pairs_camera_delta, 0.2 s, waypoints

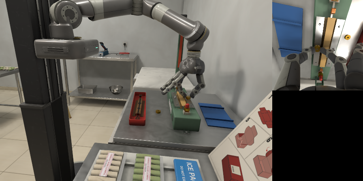R 255 14 823, -3 95 32, -100 -5 6, 14, tips 0 -20 176, 30 122 159, 0 17 178, -30 123 159. Base. Camera 366, 3 -95 -32

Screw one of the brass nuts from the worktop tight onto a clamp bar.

position x=+0 y=+2 z=+1 rotation rx=-1.2 ry=+26.0 rz=+8.9 grip=-14 thumb thumb_x=+0 thumb_y=+2 thumb_z=-1 index index_x=+0 index_y=+4 index_z=-4 middle middle_x=+0 middle_y=-2 middle_z=+0 ring ring_x=+0 ring_y=+3 ring_z=-2 | base forward=+0 left=+0 turn_left=+0.0
